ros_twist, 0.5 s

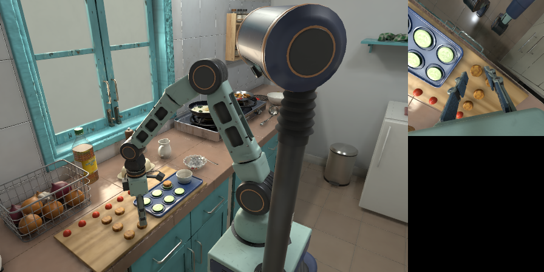R 427 117 66, 0 0 -100, -80 60 0, 49. Base. Camera -209 618 750, 52 -74 -42, -82 -58 0

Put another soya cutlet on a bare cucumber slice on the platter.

twist: {linear: {x: 0.000, y: 0.004, z: -0.051}, angular: {x: 0.00, y: 0.00, z: 0.00}}
gripper: {position: 0.049}
cmd_vel: {linear: {x: 0.000, y: 0.000}, angular: {z: 0.000}}
